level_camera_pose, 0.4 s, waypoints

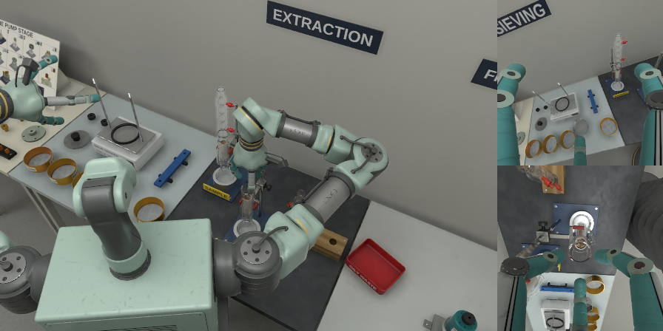R 14 859 692, -1 100 3, -83 1 -56, 44, tips 0 -30 146, 26 15 147, -26 15 147. L -405 581 716, 46 45 77, 89 -18 -42, 142, tips 0 82 147, 71 -41 147, -71 -41 147. Base. Camera 1177, 1 76 65, 100 -1 0
R503715423499600503417501444044t500500500i500500500m500500500 L399645429546545577589482458142t500500500i500500500m500500500 B500500500

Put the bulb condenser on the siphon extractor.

R540727428512598517405516475060t500493500i507504500m494503500
